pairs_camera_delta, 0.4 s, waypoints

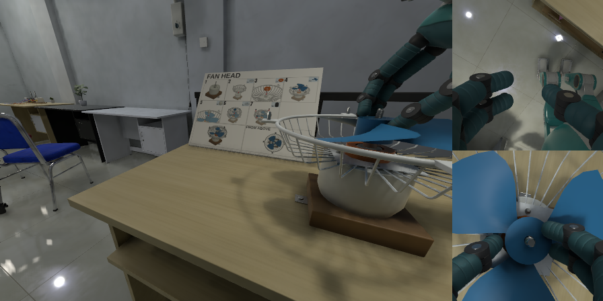R 216 -50 221, -36 78 51, 16 -48 86, 38, tips 0 -32 146, 12 21 147, -12 27 147. L -283 -137 87, 0 94 34, 99 -4 12, 25, tips 0 22 145, 12 -21 146, -12 -21 146. Base. Camera 195, 0 -94 -34

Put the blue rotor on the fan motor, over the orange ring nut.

R: position x=-1 y=+1 z=-1 rotation rx=-0.1 ry=+0.0 rz=-0.1 grip=+11 thumb thumb_x=+0 thumb_y=-1 thumb_z=-1 index index_x=+0 index_y=+12 index_z=+0 middle middle_x=+0 middle_y=+5 middle_z=+0 | L: position x=+0 y=+0 z=+0 grip=+1 thumb thumb_x=+0 thumb_y=-1 thumb_z=+1 index index_x=+0 index_y=+0 index_z=+0 middle middle_x=+0 middle_y=+0 middle_z=+0
